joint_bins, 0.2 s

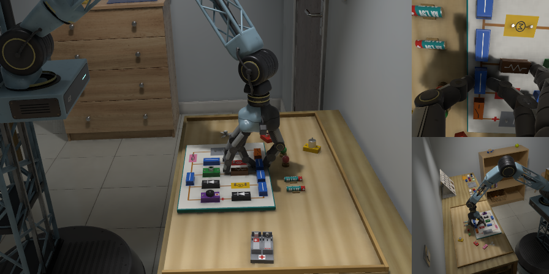R joints -1 48 -22 100 28 37 146, 719 -180 48, 0 0 -100, -100 5 0, 19, tips 0 -22 176, 30 94 176, 0 20 178, -30 95 176. Torso joints 488. Base. Camera 578 -1379 708, -1 90 -43, 100 -2 -6

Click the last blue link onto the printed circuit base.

125 129 123 122 123 141 133 39 128 125 128 128 128 128 128 131 128 128 128 128 128 128 128 128
